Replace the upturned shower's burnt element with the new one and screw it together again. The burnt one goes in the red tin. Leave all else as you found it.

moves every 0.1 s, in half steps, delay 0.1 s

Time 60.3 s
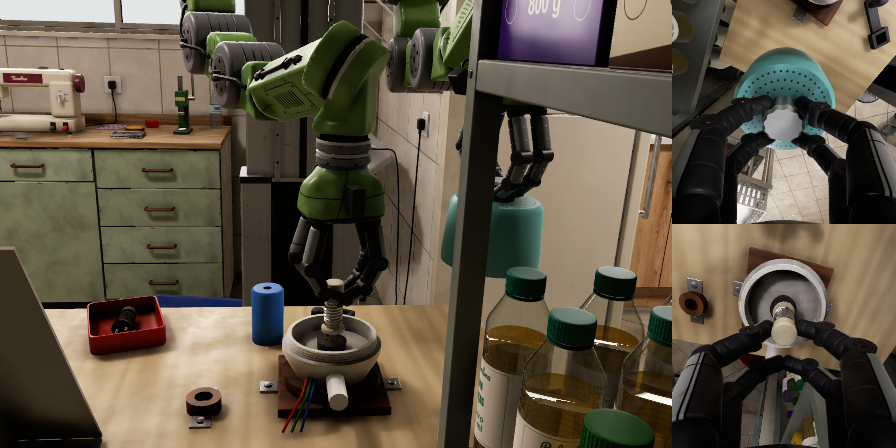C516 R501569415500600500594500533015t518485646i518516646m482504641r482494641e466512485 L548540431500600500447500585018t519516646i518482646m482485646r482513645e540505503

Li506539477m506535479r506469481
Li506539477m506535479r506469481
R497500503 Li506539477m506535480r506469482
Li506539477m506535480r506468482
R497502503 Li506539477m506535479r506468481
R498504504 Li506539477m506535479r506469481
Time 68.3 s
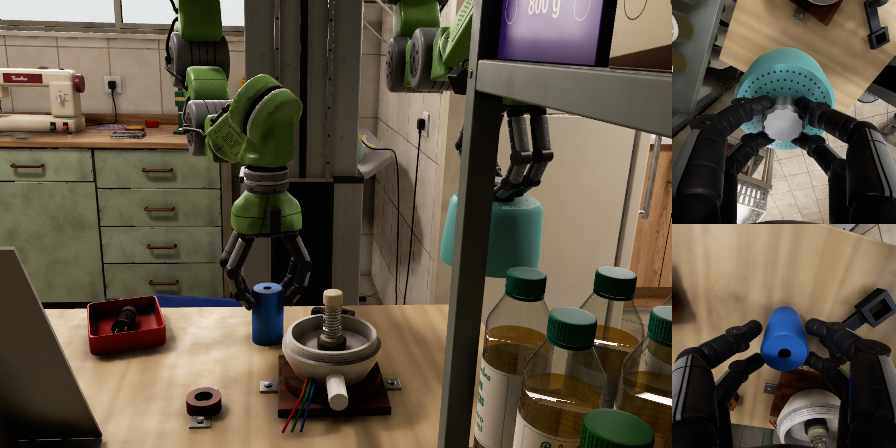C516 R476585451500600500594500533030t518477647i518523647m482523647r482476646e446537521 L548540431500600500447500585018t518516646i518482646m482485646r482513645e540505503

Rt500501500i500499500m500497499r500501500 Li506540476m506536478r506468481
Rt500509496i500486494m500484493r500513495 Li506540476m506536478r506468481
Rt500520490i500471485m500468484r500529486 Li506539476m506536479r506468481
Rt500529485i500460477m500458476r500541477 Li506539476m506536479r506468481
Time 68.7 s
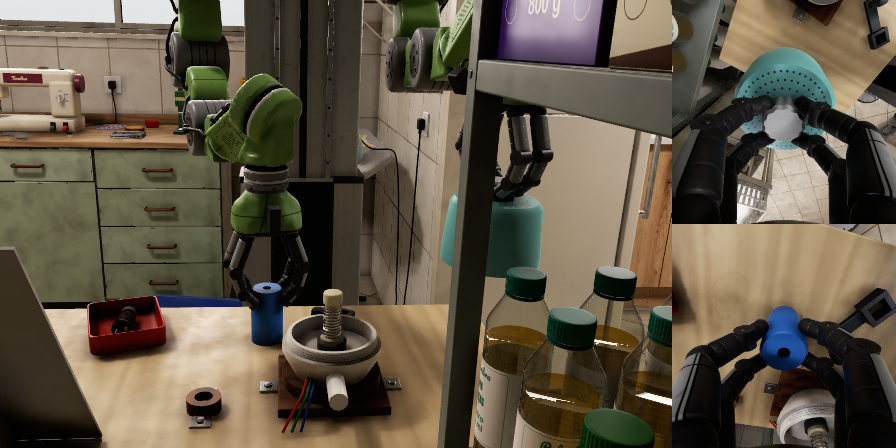C516 R476585451500600500594500533023t519480647i518519646m482521647r482478647e446537521 L548540431500600500447500585018t518516646i518482646m482485646r482513645e540505503

Ri500462479 Li506539476m506536478r506468481
Li506539476m506536478r506468481
Li506539476m506536478r506468481
Li506539476m506536478r506468481
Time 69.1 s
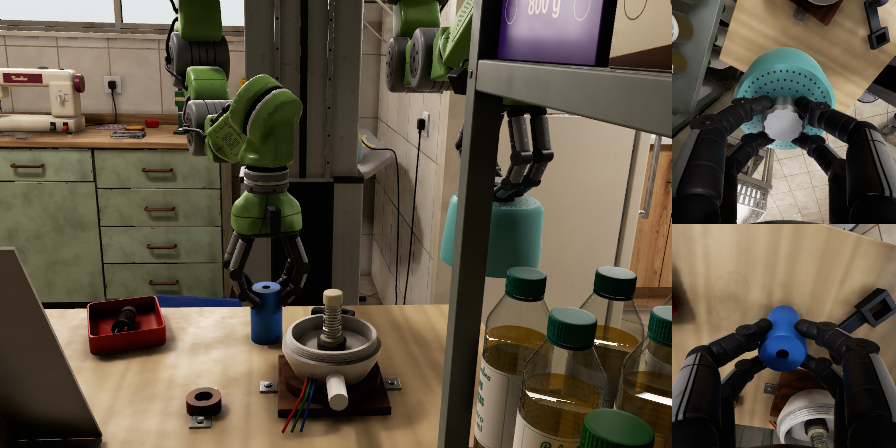C516 R476585451500600500594500533018t520483645i518517645m482520646r482479646e446537521 L548540431500600500447500585018t518516646i518482646m482485646r482513645e540505503

Li506539476m506536478r506468481
Li506539476m506536478r506468481
R499496502 Li506539476m506536478r506468481
R499490502 Li506539476m506536478r506468481
R498478504 Li506539476m506536478r506468481
R498456504t498525488i501464480m501460478r501540478 Li506539476m506536478r506468481
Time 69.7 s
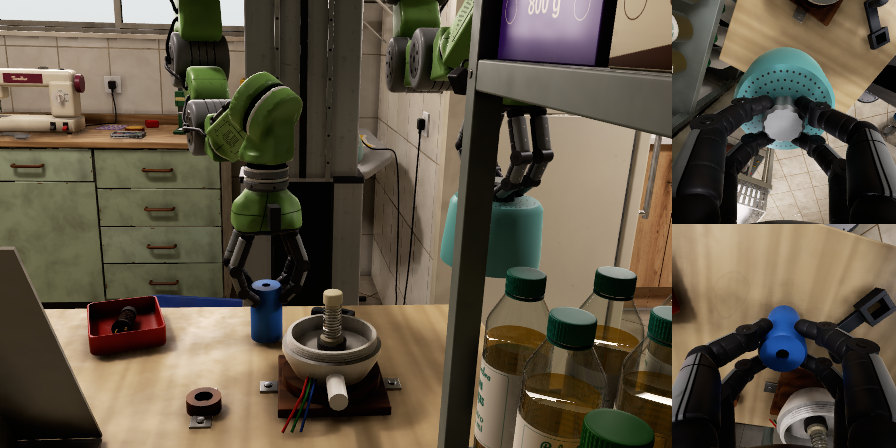C516 R476584451500600500594500533018t520483645i518517645m482520646r482479646e446536521 L548540431500600500447500585018t518516646i518482646m482485646r482513645e540505503

R499440502 Li506539476m506536478r506468481
R501438503 Li506539476m506536478r506468481
R499448502 Li506539476m506536478r506468481
R499474502 Li506539476m506536478r506468481
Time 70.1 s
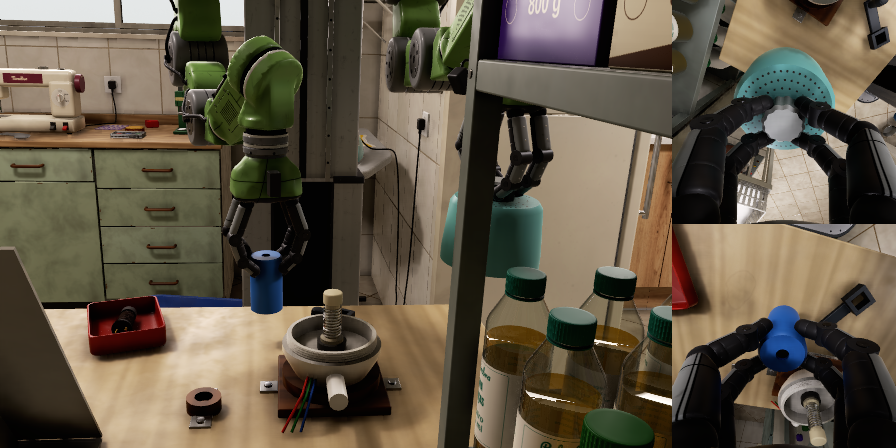C516 R476571451500600500594500534018t520483645i518517645m482520646r482479646e447530519 L548540431500600500447500585018t518516646i518482646m482485646r482513645e540505503

R499492502i501464480m501461478r501540478 Li506539476m506536478r506468481
Ri501464480m501461478r501540478 Li506539476m506536478r506468481
Rt497524488i501464480m501461478r501540477 Li506539476m506536478r506468481
R502494496i501464480m501461478r501540477 Li506539476m506536478r506468481
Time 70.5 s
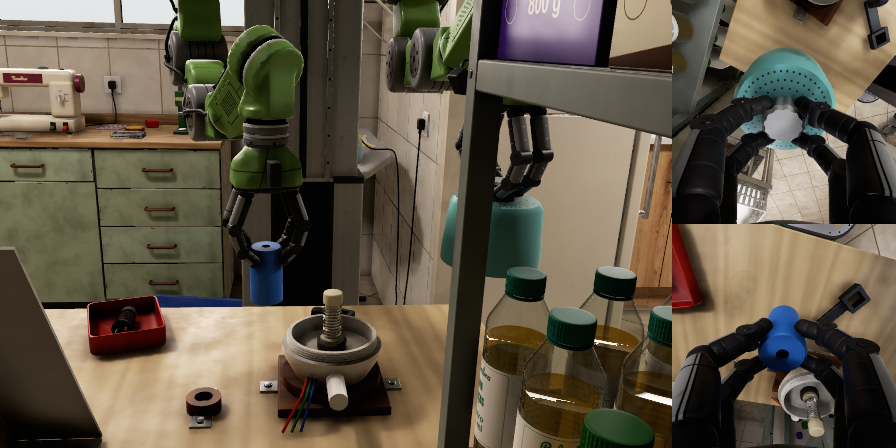C516 R476570451500600500594500533018t520483645i518517645m482520646r482479646e447530519 L548540431500600500447500585018t518516646i518482646m482485646r482513645e540505503

R510484487i502464480m501461478r501540477 Li506539476m506536478r506468481
R522472471i502464480m502460478r502540478 Li506539476m506536478r506468481
R533456451i502464480m502460478r502540478 Li506539476m506536478r506468481
R542442440i502464480m502460478r502540477 Li506539476m506536478r506468481
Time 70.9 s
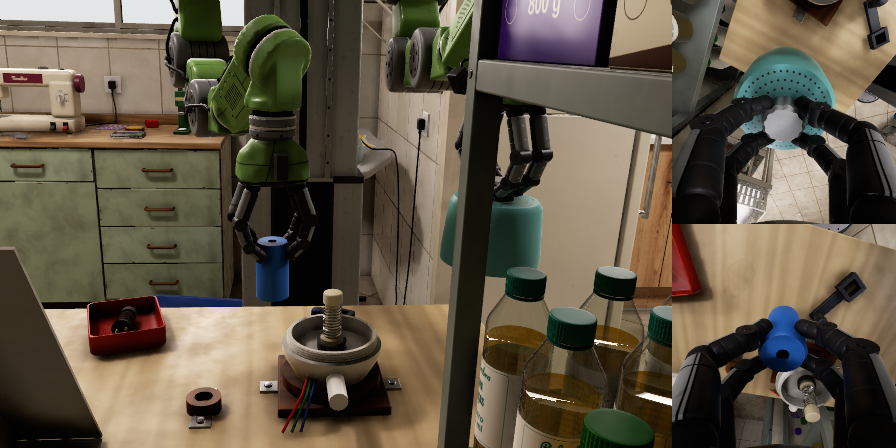C516 R480564444500600500594500533019t520483645i518518645m482520646r482479646e450525512 L548539431500600499447500585018t518516646i518482646m482485646r482513645e540505503

R546432437i502464480m502460478r502540477 Li506539476m506536478r506468481
R546434437i502464480m502460478r502540477 Li506539476m506536478r506468481
R548446434i502464480m502460478r502540477 Li506539476m506536478r507468481
R548464432i502464480m502460478r502540477 Li506539476m506536478r507468481
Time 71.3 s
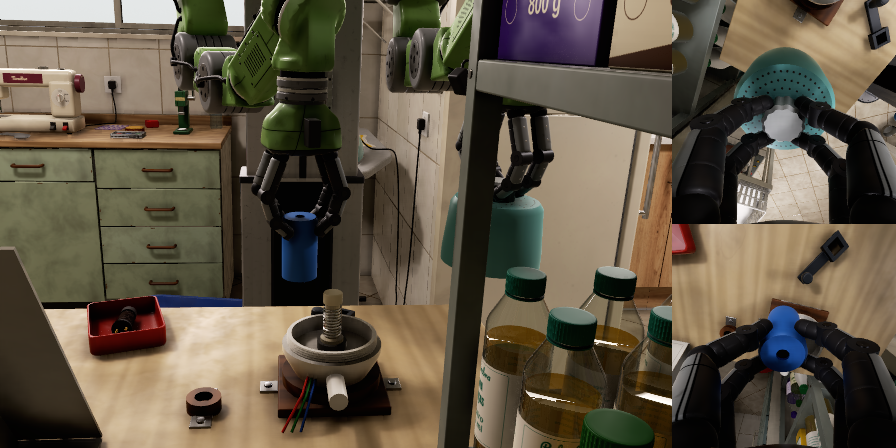C516 R491552430499600501594500533019t520483645i518518645m482520646r482479646e459513496 L548540431500600499447500585018t518516646i518482646m482485646r482513645e540505503

R544484437i502464480m502460478r502540477 Li506539476m506536478r507468481
R534504449i502464480m502460478r502540477 Li506539476m506536478r507468481
R519524473i502464480m502460478r502540477 Li506539476m506536478r507468481
R505540494i502464480m502460478r502540477 Li506539476m506536478r507468481
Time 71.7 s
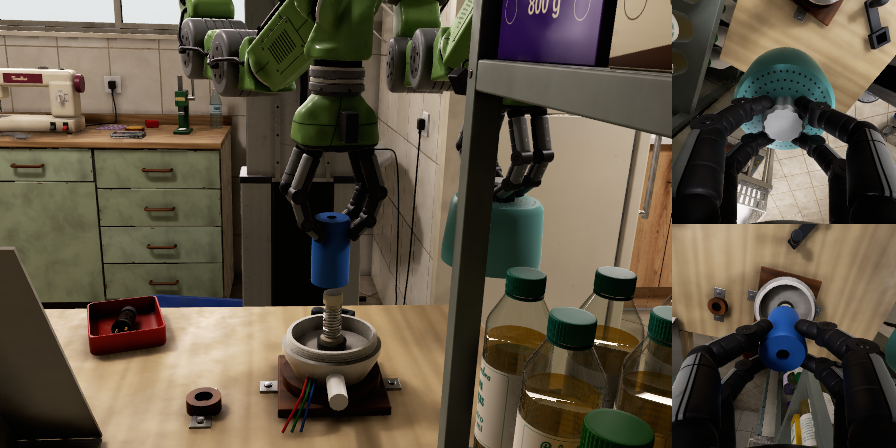C516 R499552419499600501594500533019t520483645i518518645m482520646r482479646e465508486 L548540431500600500447500585018t518516646i518482646m482485646r482513645e540505503

R498556504i502464480m502460478r502540477 Li506539476m506536478r507468481
R496562505i502464480m502460478r502540477 Li506539476m506536478r507468481
R497556503i502464480m502460478r502540477 Li506539476m506536478r507468481
R497544501i502464481m502460478r502540477 Li506539476m506536478r507468481
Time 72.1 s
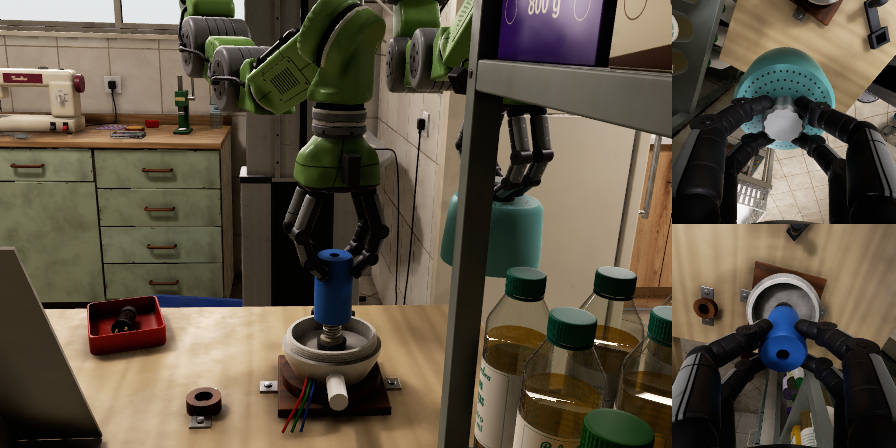C516 R499564419500600501594500533019t520483645i518518645m482520646r482479646e465515487 L548539431500600499447500585018t518516646i518482646m482485646r482513645e540505503

R499526502i502464481m502460478r502540477 Li506539476m506536478r507468481
R498512504i503464481m502460478r502540477 Li506539476m506536478r507468481
Ri503464480m503460478r502540477 Li506539476m506536478r507468481
Ri503464480m503460478r503540477 Li506539476m506536478r507468481
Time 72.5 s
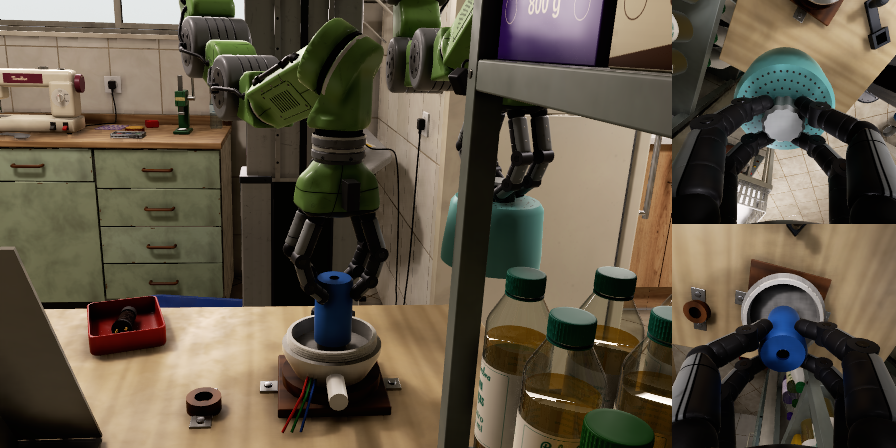C516 R499569419500600500594500533019t520483645i518518645m482520646r482479646e465517488 L548540431500600500447500585018t518516646i518482646m482485646r482513645e540505503

Ri503464480m503460478r503540477 Li506539476m506536478r507468481
Ri503464480m503460478r503540477 Li506539476m506536478r507468481
Ri503464480m503460478r503540477 Li506539476m506536478r507468481
Ri503464481m503460478r503540477 Li506539476m506536478r507468481
Ri503464481m503460478r503540477 Li506539476m506536478r507468481
Ri503464480m503460477r503540476 Li506539476m506536478r507468481
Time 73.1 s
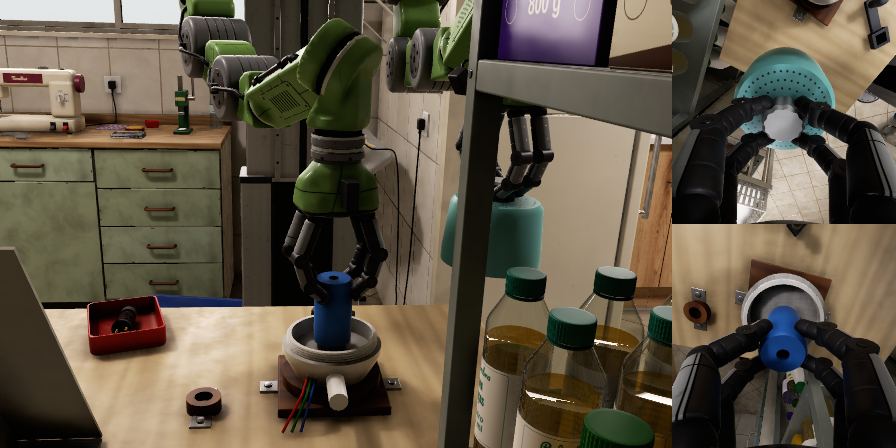C516 R499568419500600500594500533019t520483645i518518645m482520646r482479646e464517488 L548540431500600500447500585018t518516646i518482646m482485646r482513645e540505503

Ri503464480m503460477r503540476 Li506539476m506536478r507468481
Ri503464480m503460477r503540476 Li506539476m506536478r507468481
Ri503464480m503460478r503540477 Li506539476m506536478r507468481
Ri503464480m503460478r503540477 Li506539476m506536478r507468481
Ri503464480m503460477r503540476 Li506539476m506536478r507468481
Ri503464480m503460477r503540476 Li506539476m506536478r507468481
R497500503i503464480m503460477r503540476 Li506539476m506536478r507468481
R497504503t497524488i503464480m503460477r503540476 Li506539476m506536478r507468481
R498506504i504464480m503460477r503540476 Li506539476m506536478r507468481
R498506504i504464480m503460477r503540476 Li506539476m506536478r507468481
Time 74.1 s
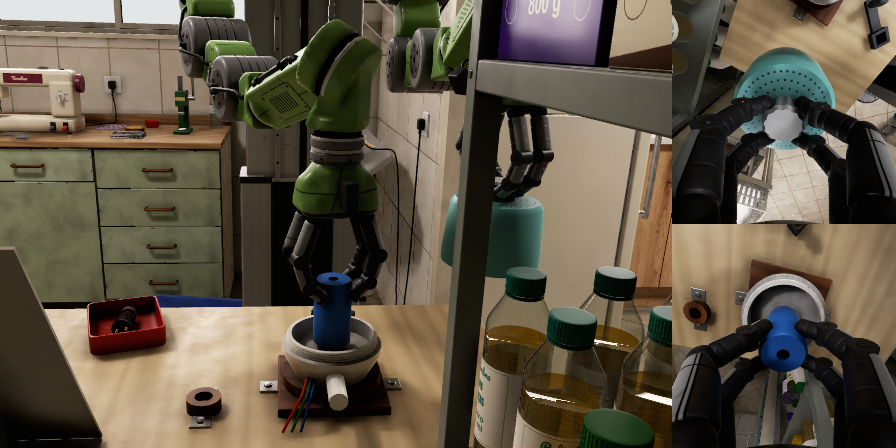C516 R499569419500600500594500533019t519483645i518518645m482520646r482479646e464517488 L548540431500600500447500585018t518516646i518482646m482485646r482513645e540505503

R498504504i504464480m504460477r503540476 Li506539476m506536478r507468481
Ri504464480m504460477r503540476 Li506539476m506536478r507468481
Ri504464480m504460477r504540476 Li506539476m506536478r507468481
Ri504464480m504460477r504540476 Li506539476m506536478r507468481
Ri504464480m504460477r504540476 Li506539476m506536478r507468481
R498500504i504464480m504460477r504540476 Li506539476m506536478r507468481
R498502504i504464480m504460477r504540476 Li506539476m506536478r507468481
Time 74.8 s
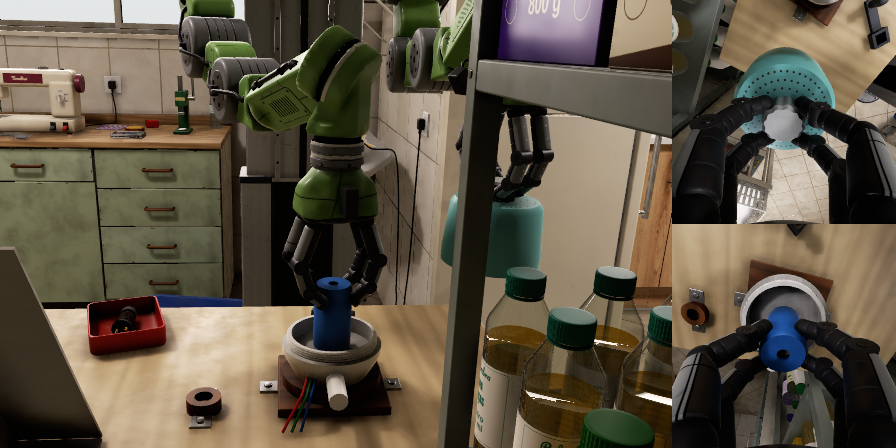C516 R499570419500600500594500533019t519483645i518518645m482520646r482479646e464518488 L548540431500600500447500585018t518516646i518482646m482485646r482513645e540505503

R499504502i504464480m504460477r504540476 Li506539476m506536478r507468481
R499504502t498521490i503469484m503465482r503535481 Li506539476m506536478r507468481
R497502503t499509497i502486495m502484495r502516494 Li506539476m506536478r507468481
R497500503t500499500i500500501m500500501r500500501 Li506539476m507536478r507468481
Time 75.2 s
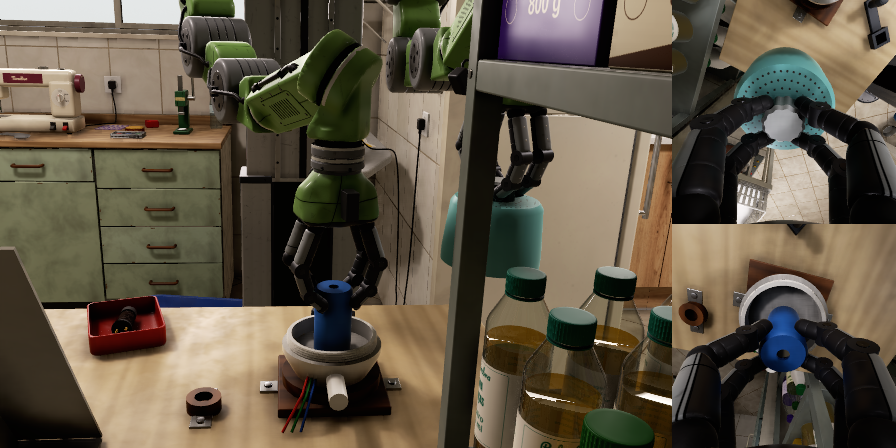C516 R499571419500600500594500534019t519483645i518518645m482520646r482479646e464518488 L548540431500600500447500585018t518516646i518482646m482485646r482513645e540505503

Rt500499500i500501500m500501500r500499500 Li506539476m507536478r507468481
Rt500499500i500501500m500501500r500499500 Li506539476m507536478r507468481
Rt499498499i500501499m500501499r500499499 Li506539476m507536478r507468481
Rt499496500i500504500m500504500r500497500 Li506539476m507536478r507468481
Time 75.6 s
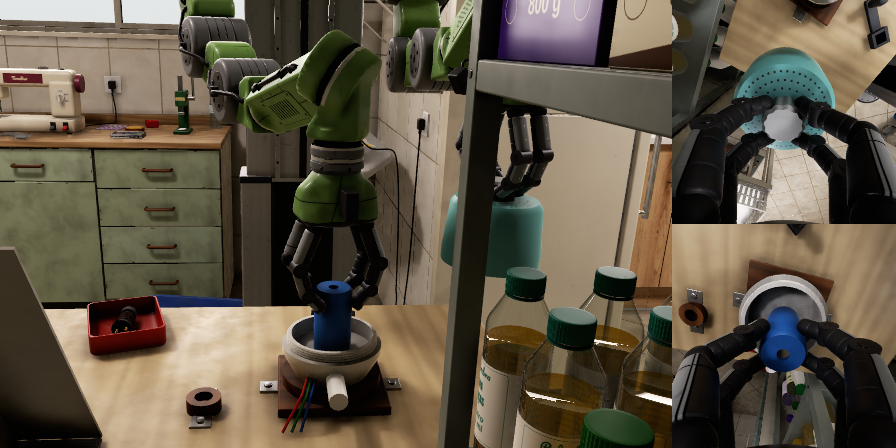C516 R499571419500600500594500533024t520480646i518520646m482523647r482476646e464518488 L548540431500600500447500585018t518516646i518482646m482485646r482513645e540505503

Rt499490500i500510500m500508499r500492500 Li506539476m507536478r507468481
Rt499489501i500511500r500492500 Li506539476m507536478r507468481
Rt500494501i500506500m500504500r500496500 Li506539476m507536478r507468481
Rr500500501 Li506539476m507536478r507468481
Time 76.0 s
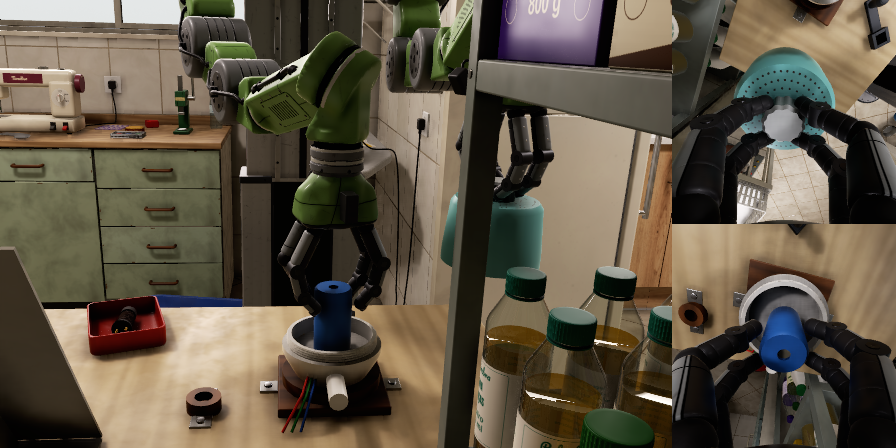C516 R499572419500600500594500533044t518470646i518530646m482530646r482469646e464518488 L548540431500600500447500585018t518516646i518482646m482485646r482513645e540505503

Rt500501500r500501500 Li506539476m507536478r507468481
Rt500501500r500501500 Li506539476m507536478r507468481
Rm500499500 Li506539476m507536478r507468481
Li506539476m507536478r507468481
Li506539476m507536478r507468481
R498490504 Li506539476m507536478r507468481
R498478504 Li506539476m507536478r507468481
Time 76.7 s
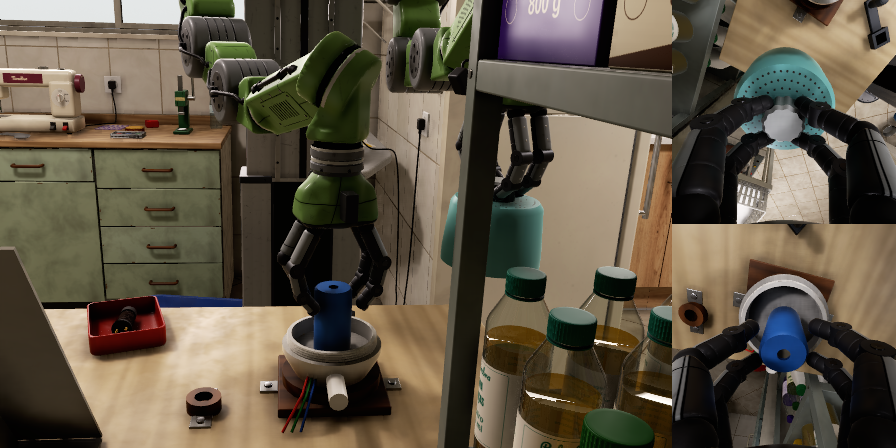C516 R499571419500600500594500533044t519470646i518530646m482530647r482470646e464518488 L548540431500600500447500585018t518516646i518482646m482485646r482513645e540505503

R496462505 Li506539476m507536478r507468481
R489450506 Li506539476m507536478r507468481
R467454509 Li506539476m507536478r507468481
R440468517 Li506539476m507536478r507468481
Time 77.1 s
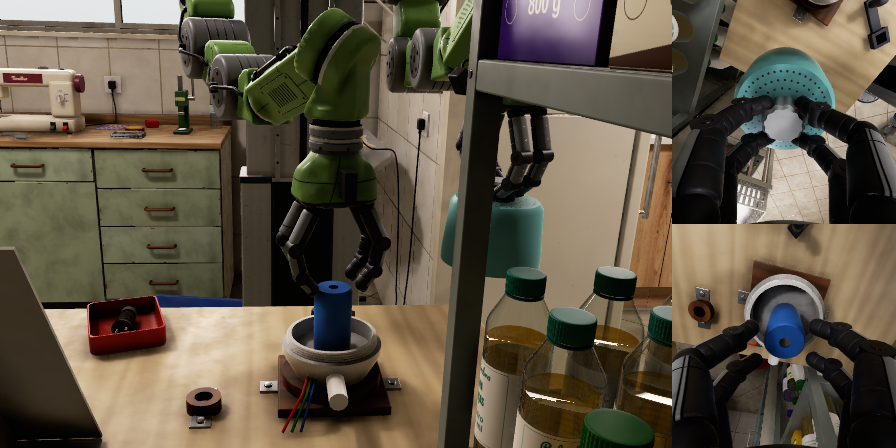C516 R498563419500600500594500534044t519470646i518530646m482530647r482470646e463516488 L548540431500600500447500585018t518516646i518482646m482485646r482513645e540505503

R417482524 L484498502i506539476m507536478r507468481
R403490526e475510513 L464498497i506539476m507536478r507468481e485494493
R395492527 L437498489i506539476m507536478r507468481
R395494527 L414498485i506539476m507536478r507468481
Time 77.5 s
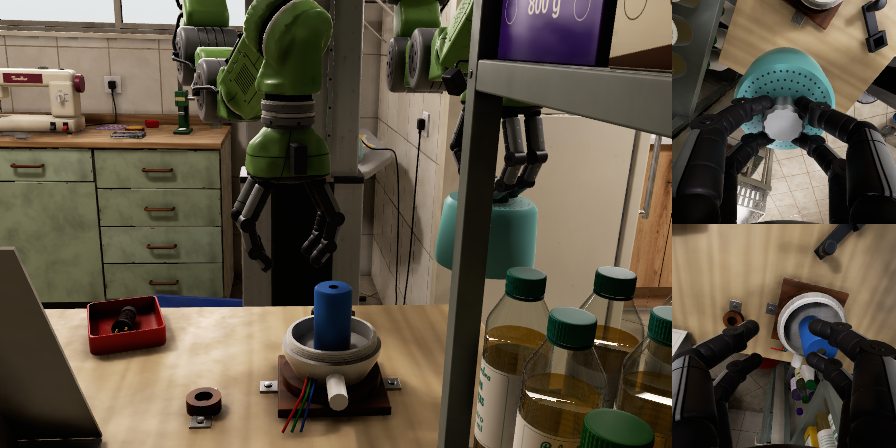C516 R480559423500600500594500533044t519470646i518530646m482530647r482470646e453520494 L543540430500600500446500584018t518516646i518482646m482485646r482513645e537504502

R395496527 L402500484i506539476m507536478r507468481
R396494525 L399500481i506539476m507536478r507468481
R400494527 L399500481i506539476m507536478r507468481
R403494526 L399498481i506539476m507536478r507468481
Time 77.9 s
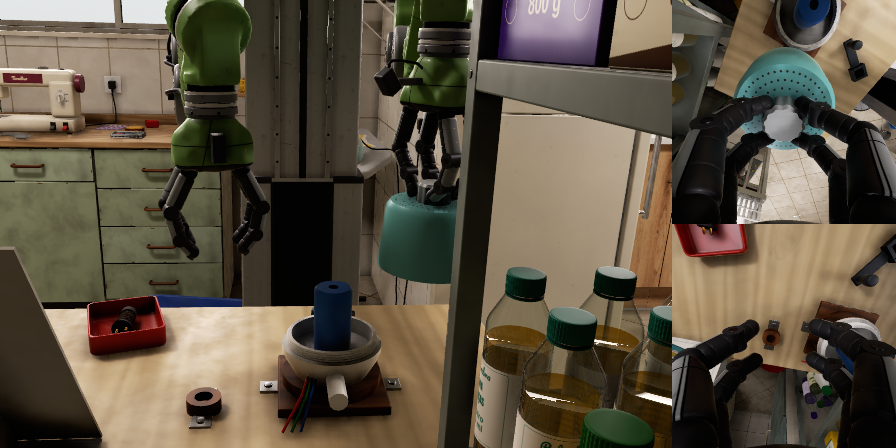C516 R458558428501600499594500533044t519470646i518530646m482530647r482470646e443521501 L523540425500600500446500584018t518516646i518482646m482485646r482513645e527505496

R421494524 L404498483i506539476m507536478r507468481
R444496516 L411504484i506539476m507536478r507468481
R471498511 L435520488i506539476m507536478r507468481
L463538494i506539476m507536478r507468481
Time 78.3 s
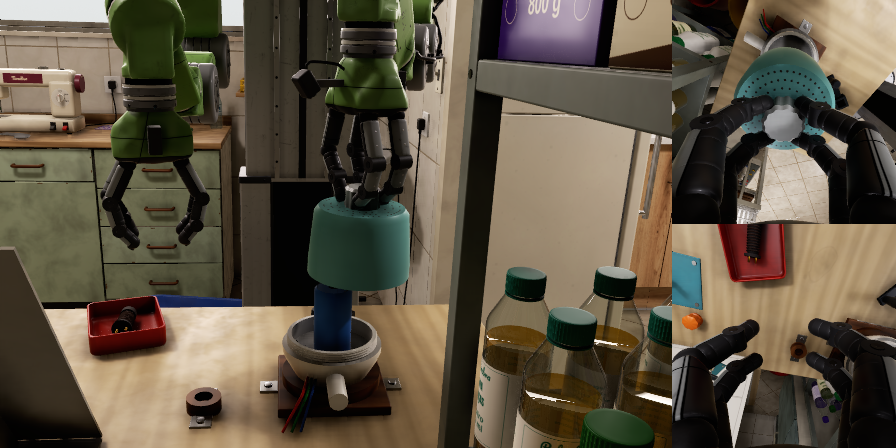C516 R443557431501600499594500534044t519470646i518530646m482530647r482470646e438520505 L502541420500600500447500585018t518516646i518482646m482485646r482513645e518505491

R501500503 L487552501499494502500i506539476m507536478r507468481
L501558503497488501500i506539476m507536478r507468481
L505558504497488501500i506539476m507536478r507468481
L503548503499490502500i506539476m507536478r507468481
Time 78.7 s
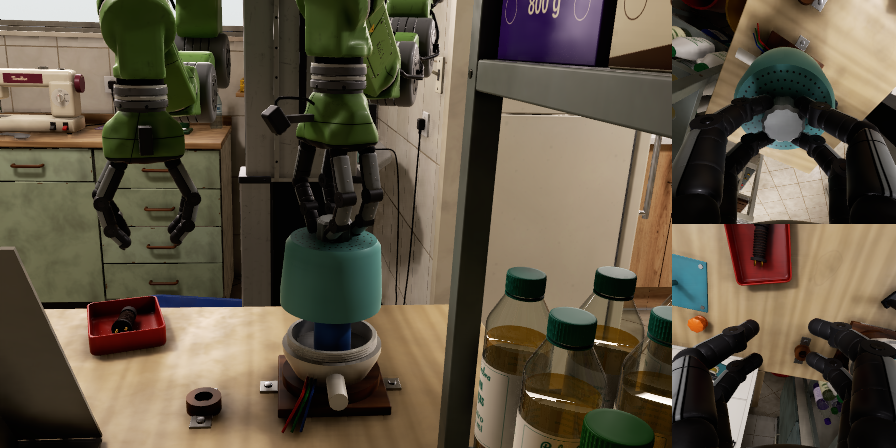C516 R442557431500600500594500534044t519470646i518530646m482530647r482470646e438520505 L499553419500600500442500581018t518516646i518482646m482485646r482513645e517514492

Re500474504 L501532503499492502500i506539476m507536478r507468481
L501518503498494499500i506539476m507536478r507468481
L502510505498496499500i506539476m507536478r507468481
L502506505i506539476m507536478r507468481
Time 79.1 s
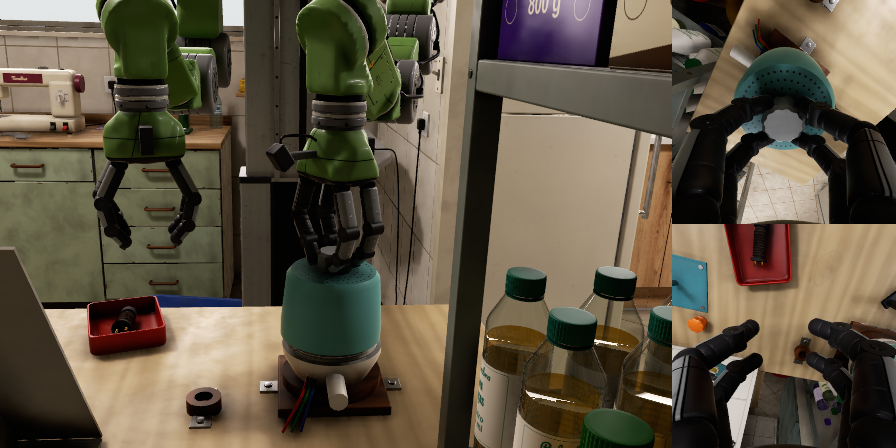C516 R442557432500600500594500533044t519470646i518530646m482530647r482470646e438517506 L499560419500600500437501578018t518516646i518482646m482485646r482513645e517518492

L503502503i506539476m507536478r507468481
Li506539476m507536478r507468481
Li506539476m507536478r507468481
Li506539476m507536478r507468481
Li506539476m507536478r507468481
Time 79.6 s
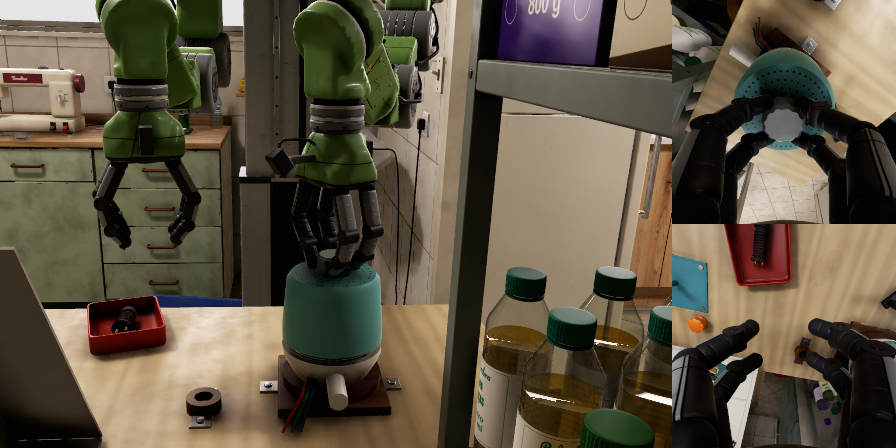C516 R442557432500600500594500533044t519470646i518530646m482530647r482470646e438517506 L499560419501600499437501578018t519517646i518482646m482486646r482513645e517519492

Li506539476m507536478r507468481
Li506539476m507536478r507468481
R505498502 Li506539476m507536478r507468481
Li506539476m507536478r507468481
Li506539477m507536479r507468481
Li506539477m507536479r507468481
Li506539476m507536478r507468481
L503502503499516502500i506539476m507536478r507468481e502508496
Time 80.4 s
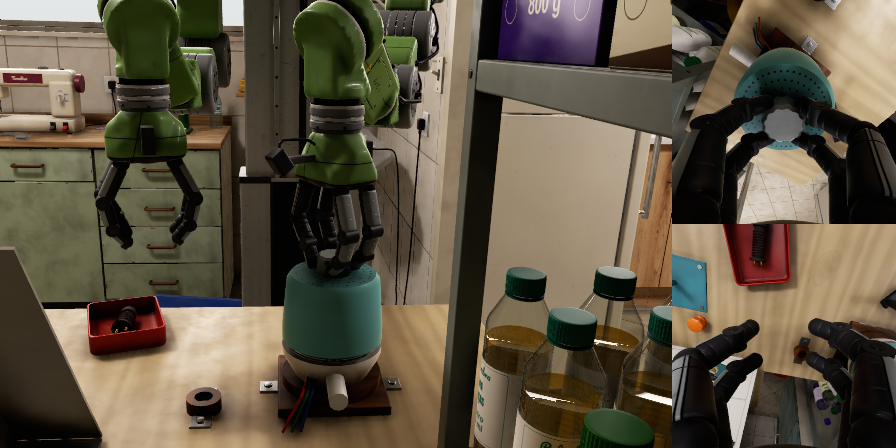C516 R442557432500600500594500533044t519470646i518530646m482530647r482470646e438517506 L499560419501600499437501578018t519517646i518482646m482486646r482513645e517519492

L503502503501558503500i506539476m507536478r507468481
L503502503501596503500i506539477m507536479r507468481
L501502503501612503500i507540477m507536479r507468481
L501502503499612502500i507539477m507536479r507468481
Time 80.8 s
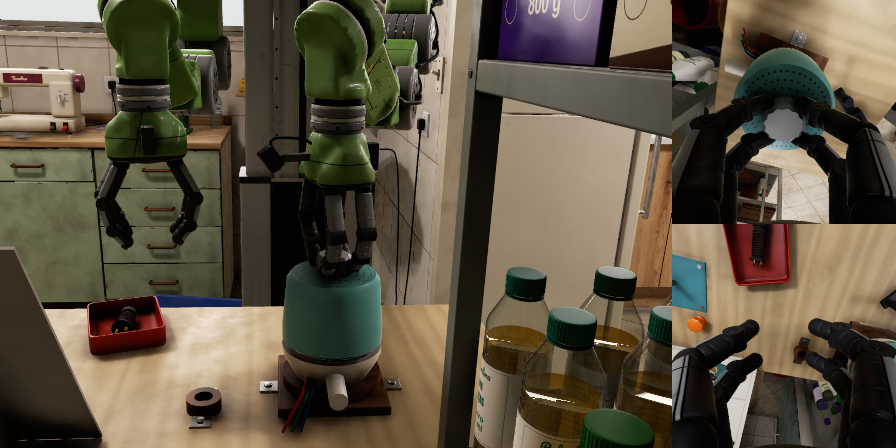C516 R443557432500600500594500534044t519470646i518530646m482530647r482470646e438517506 L499560419500600499481501598018t519517646i518482646m482486646r482513645e517519492

L500502504501614503500i507539477m507536479r507468481
L500502504502614501500i507539477m507536479r507468481
L500500504502612501500i507540476m507536478r507468481
L500500504502614501500i507539477m507536479r507468481
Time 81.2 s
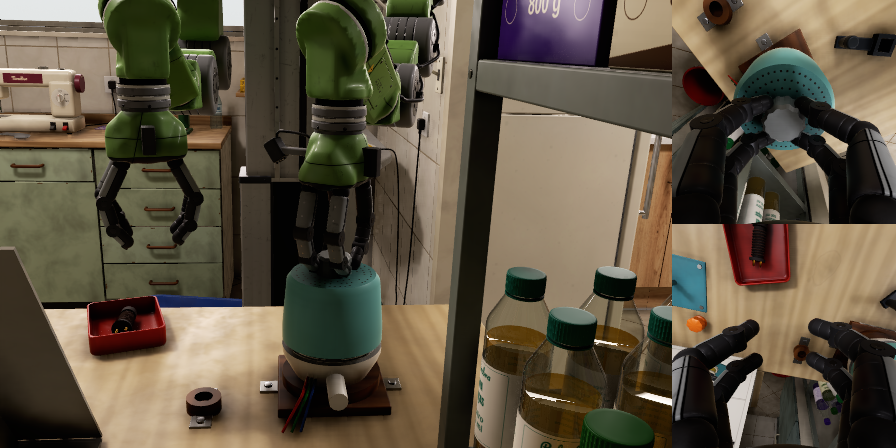C516 R443557432500600500594500533044t519470646i518530646m482530647r482470646e438517506 L499560419500600499560501580018t519517646i518482646m482485646r482513645e518518492

L501500507502612501500i507539477m507536479r507468481
L501500507502612501500i507539477m507536479r507468481
L501500507503612499500i507540476m507536478r507468481
L501500507503610499500i507539476m507536478r507468481
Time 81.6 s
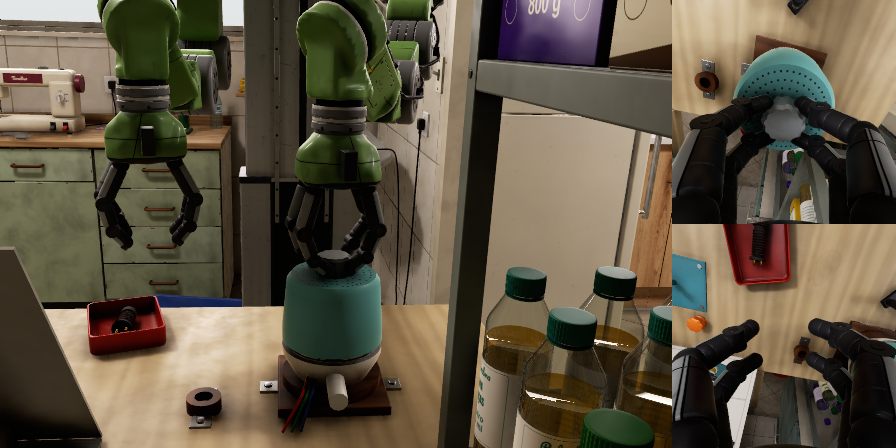C516 R443557431500600500594500533044t519470646i518530646m482530647r482470646e438517506 L499561419499600499600501508018t519516646i518482646m482485646r482513645e518516492

L501498507503610499500i507539477m507536479r507468481
L501498507501612498500i507539477m507536479r507468481
L501498507501612498500i507539477m507536479r507468481
L503498508501610498500i507539477m507536479r507468481
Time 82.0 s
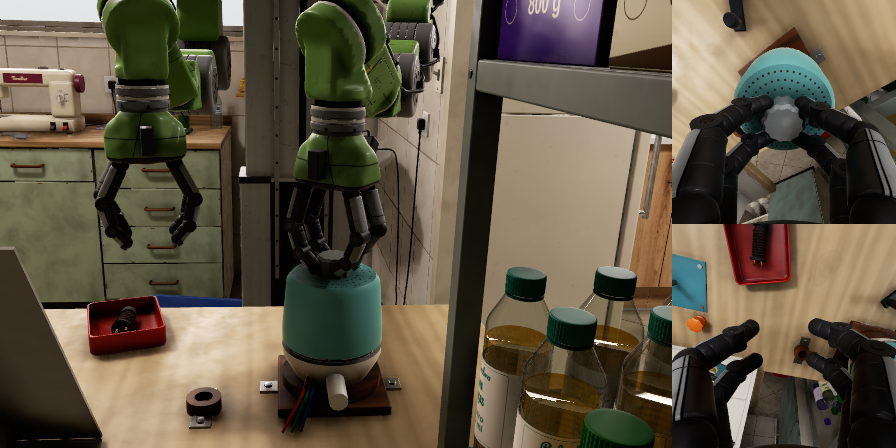C516 R442557431500600500594500533044t519470646i518530646m482530647r482470646e438517506 L499561419500600500573500432018t519517646i518483646m482486646r482513645e518514493

L504498506501612498500i507539477m507536479r507467481
L504498506501612498500i507539477m507536479r507467481
L504498506499610497500i507539477m507536479r507468481
L502498505498612499500i507539477m507536479r507467481
